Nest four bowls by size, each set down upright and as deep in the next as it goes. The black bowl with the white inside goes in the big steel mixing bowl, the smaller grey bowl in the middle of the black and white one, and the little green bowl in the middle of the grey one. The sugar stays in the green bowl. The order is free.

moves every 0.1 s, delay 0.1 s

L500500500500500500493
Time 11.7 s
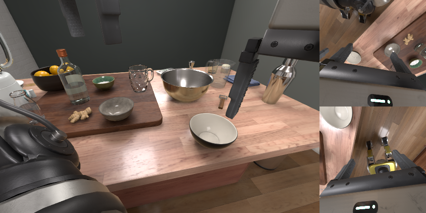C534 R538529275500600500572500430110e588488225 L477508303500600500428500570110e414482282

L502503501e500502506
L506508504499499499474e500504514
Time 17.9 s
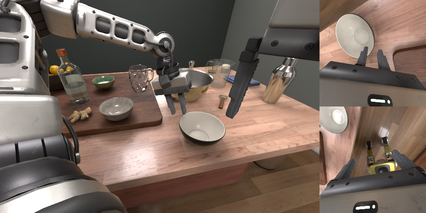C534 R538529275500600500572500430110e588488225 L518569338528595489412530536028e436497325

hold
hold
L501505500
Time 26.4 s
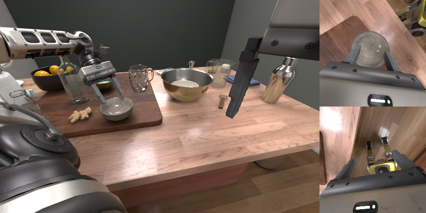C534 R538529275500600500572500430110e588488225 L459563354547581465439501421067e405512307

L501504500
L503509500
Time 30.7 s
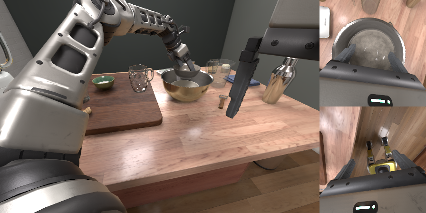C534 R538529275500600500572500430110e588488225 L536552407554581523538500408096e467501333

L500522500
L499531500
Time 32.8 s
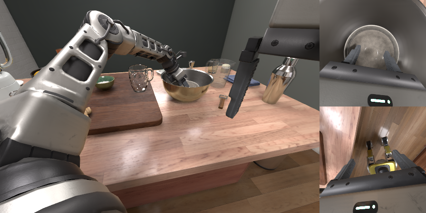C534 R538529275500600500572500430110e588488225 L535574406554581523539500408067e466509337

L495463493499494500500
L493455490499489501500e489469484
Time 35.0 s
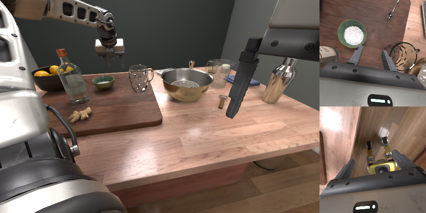C534 R538529275500600500572500430110e588488225 L443550412489589545597500525054e431493318

L459516515499482500500
L465522511499483500500
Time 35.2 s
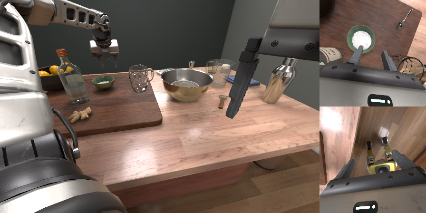C534 R538529275500600500572500430110e588488225 L436552415484589542594500535054e431494320

L472525508499485500500
L481521505499489500500
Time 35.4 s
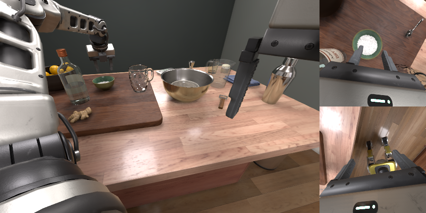C534 R538529275500600500572500430110e588488225 L429558417479590539589500547054e432498323

L489514502500494500500
L495506500500497500500
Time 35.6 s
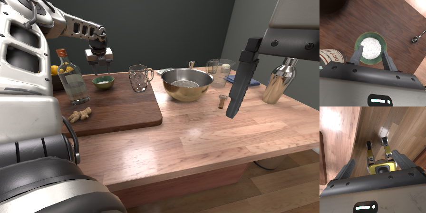C534 R538529275500600500572500430110e588488225 L425562418477590537585500553054e433502326

L499502500
hold
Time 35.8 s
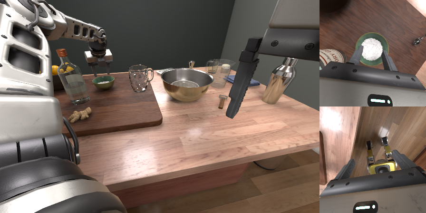C534 R538529275500600500572500430110e588488225 L424563418476590536584500554054e433502327

hold
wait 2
L500504501
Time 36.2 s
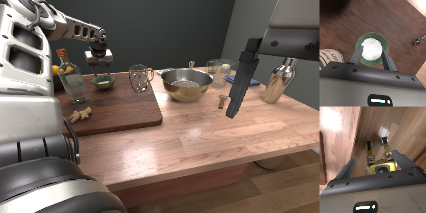C534 R538529275500600500572500430110e588488225 L424563418476590536584501554054e433502327

L500509502
L499516503501501500500
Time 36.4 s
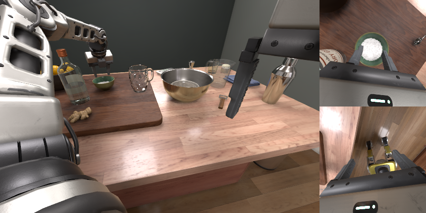C534 R538529275500600500572500430110e588488225 L424565418476590536584501554054e434503327

L499520504
L498519503
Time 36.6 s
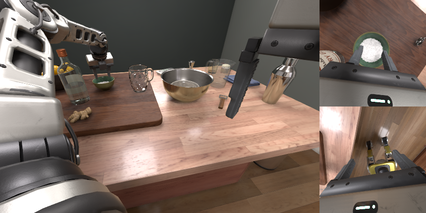C534 R538529275500600500572500430110e588488225 L424568419476590537585500553054e433504327

L499512502500500500528
L500506501
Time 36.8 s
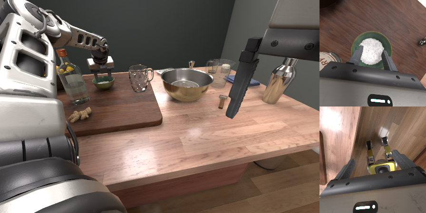C534 R538529275500600500572500430110e588488225 L424572419476590537585500553056e433506329

hold
hold
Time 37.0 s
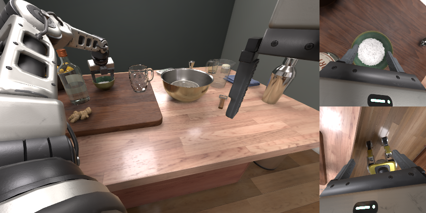C534 R538529275500600500572500430110e588488225 L424572420476590537585500553080e433506329

hold
hold
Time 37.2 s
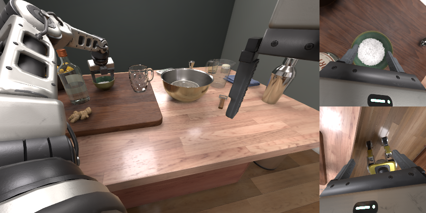C534 R538529275500600500572500430110e588488225 L424572420476590537585500553080e433507329

hold
L500495500500500500503
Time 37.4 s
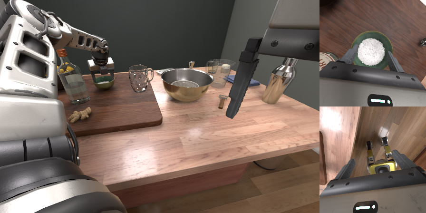C534 R538529275500600500572500430110e588488225 L424572420476590537585500553080e433507329

L500488500
L502474499500502500500
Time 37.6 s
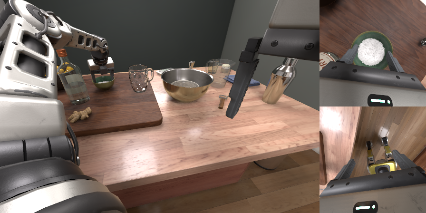C534 R538529275500600500572500430110e588488225 L424571419477590537585500553081e433506329

L505463496500504500500
L508454494501507500500
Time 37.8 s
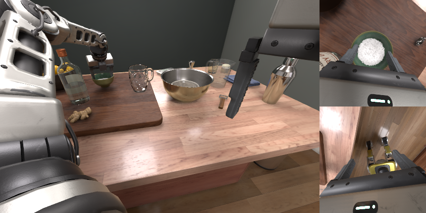C534 R538529275500600500572500430110e588488225 L425563419478590538586500551081e433503327

L511450492500510500500
L518450491500512500500
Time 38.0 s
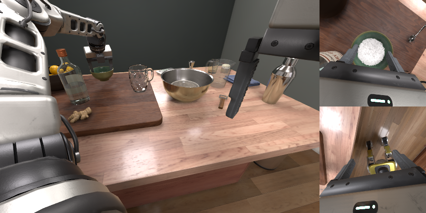C534 R538529275500600500572500430110e588488225 L427552417481590539590500544081e432499324

L527454491500513500500
L539466492500514500500
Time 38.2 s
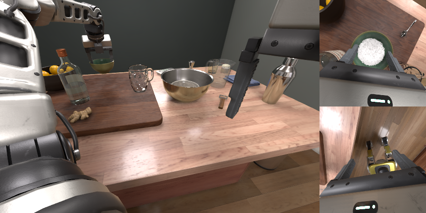C534 R538529275500600500572500430110e588488225 L433542415485590541594500535081e433494321

L548479494500513500500
L553490495500512500500
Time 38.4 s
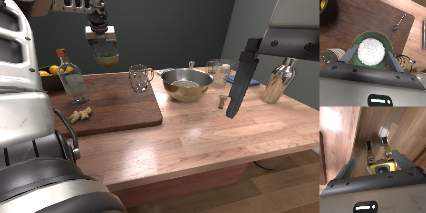C534 R538529275500600500572500430110e588488225 L440538414488590542596500527081e433493320

L556497496500512500500
L556499496500512500500
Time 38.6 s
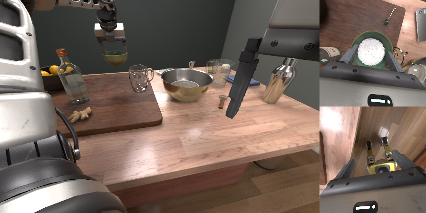C534 R538529275500600500572500430110e588488225 L455537413493590543599500516081e439489320

L556499496500512500500
L556499496500511500500e516501507
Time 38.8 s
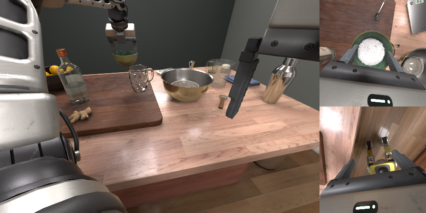C534 R538529275500600500572500430110e588488225 L464536412495590543600500510081e441489320

L556500496500511500500e514506510
L555500497500511499500e517507511
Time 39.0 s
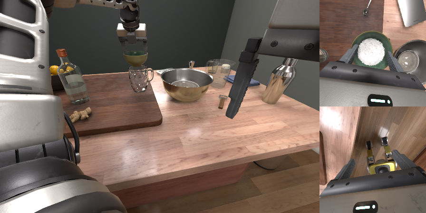C534 R538529275500600500572500430110e588488225 L477537411499590544600501501081e445489322

L555499497500512499500e520508511
L555498496501512500500e523509511
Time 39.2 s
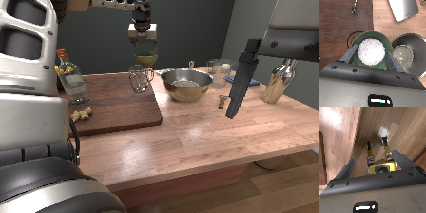C534 R538529275500600500572500430110e588488225 L489537411503590543600500493081e449490324

L555499496501512500500e525511512
L555499496500511499500e529511511
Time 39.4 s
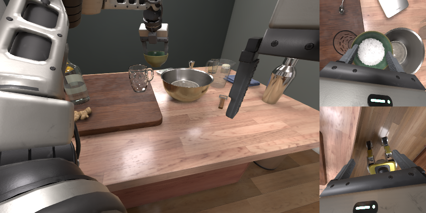C534 R538529275500600500572500430110e588488225 L504536410508590543598501481081e457493328

L555501496500511499500e533509508
L553509496500512500500
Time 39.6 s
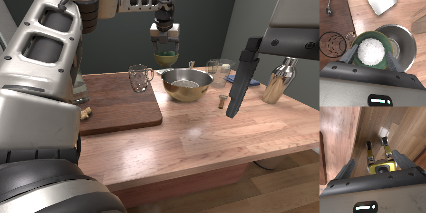C534 R538529275500600500572500430110e588488225 L516537409512590542596500473081e464496330

L549518496500513500500
L538526497500512499500
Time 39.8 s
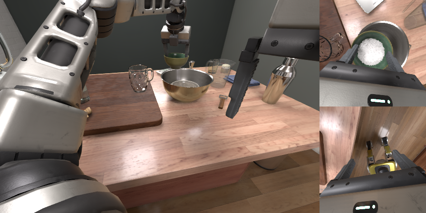C534 R538529275500600500572500430110e588488225 L524540408514590541594500466081e468497331

L527527498501509499500e510515508
L515521499501506500500
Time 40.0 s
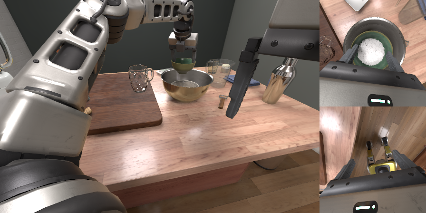C534 R538529275500600500572500430110e588488225 L532546408518590540591500458081e473500332

L508513500500504500500
L503505500
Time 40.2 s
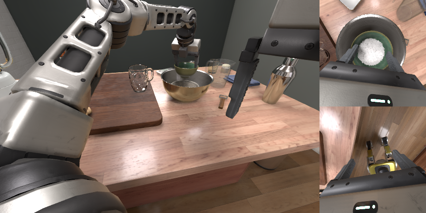C534 R538529275500600500572500430110e588488225 L535550407519590539589500455081e474503333

L501501499
hold
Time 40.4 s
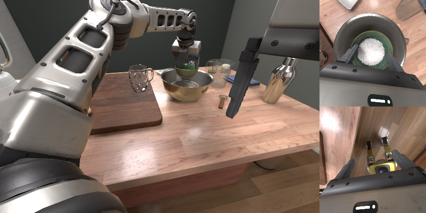C534 R538529275500600500572500430110e588488225 L536551407520590539589500454081e475504334

hold
hold
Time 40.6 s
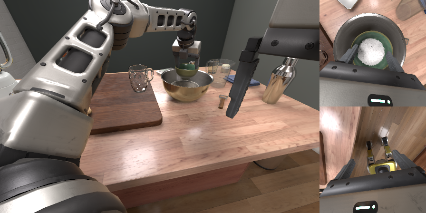C534 R538529275500600500572500430110e588488225 L536551407520590539589500454081e475504334

hold
L499503500
L499509499
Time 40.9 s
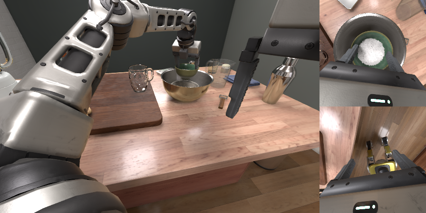C534 R538529275500600500572500430110e588488225 L536551407520590539589500454081e475504334

L499520499
L500528499
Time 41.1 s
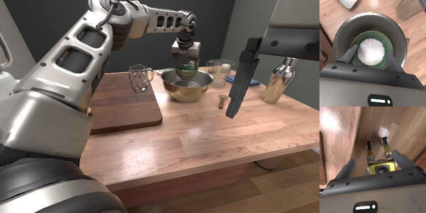C534 R538529275500600500572500430110e588488225 L535553407520590539589500454081e474504334

L499534499
L500536499
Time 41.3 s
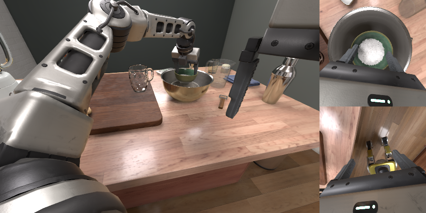C534 R538529275500600500572500430110e588488225 L535559407520590539589500454081e473505335

L500530500
L500522500
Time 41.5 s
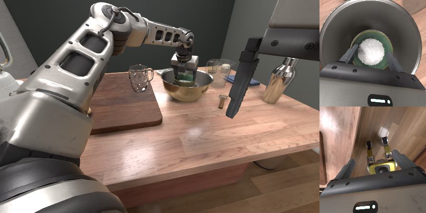C534 R538529275500600500572500430110e588488225 L535567407520590539589500454081e473508336

L499514499
L499509499
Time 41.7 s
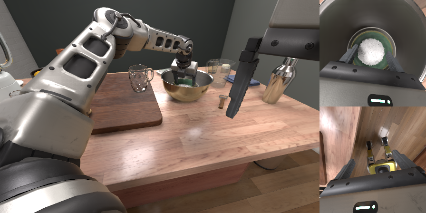C534 R538529275500600500572500430110e588488225 L535573407520590539589500454081e473509336

L500504500
hold
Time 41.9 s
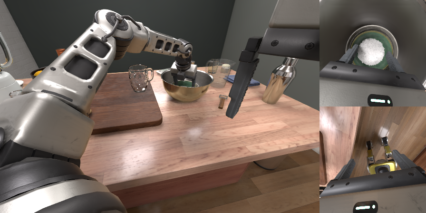C534 R538529275500600500572500430110e588488225 L535575407520590539589500454081e473510337

hold
L500501500500500500490
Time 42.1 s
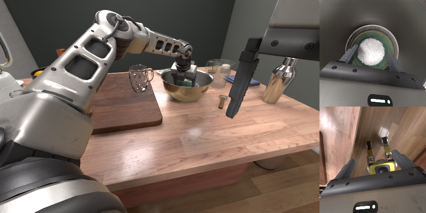C534 R538529275500600500572500430110e588488225 L535575407520590539589500454081e473510337

L500501500500500500490
L500501500500500500490
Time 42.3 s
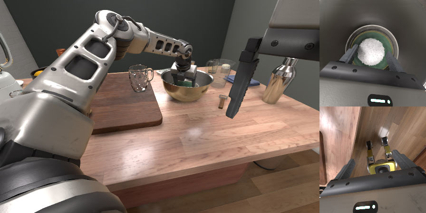C534 R538529275500600500572500430110e588488225 L535575407520590539589500454072e473510337

L500501500500500500483
hold
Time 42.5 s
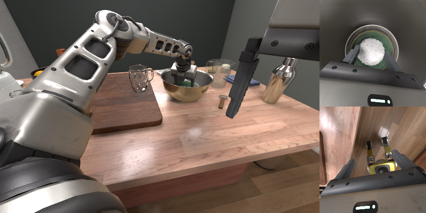C534 R538529275500600500572500430110e588488225 L535575407520590539589500454068e473510337

hold
hold
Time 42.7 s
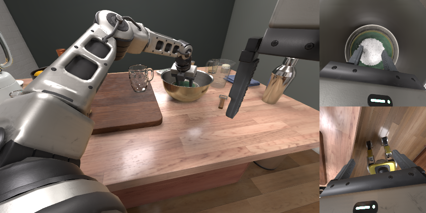C534 R538529275500600500572500430110e588488225 L535575407520590539589500454054e473510337

hold
L499493499
L498485497
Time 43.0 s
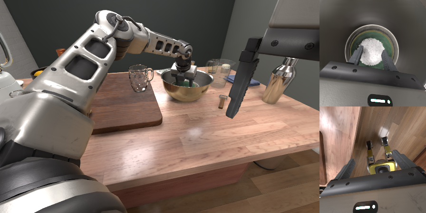C534 R538529275500600500572500430110e588488225 L535575407520590539589500454054e473510337

L496472492e489488497
L493462487500500500540
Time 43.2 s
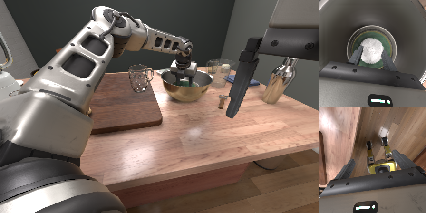C534 R538529275500600500572500430110e588488225 L535571406520590539589500454054e472509336

L490456480500500500540
L487455474500500500540
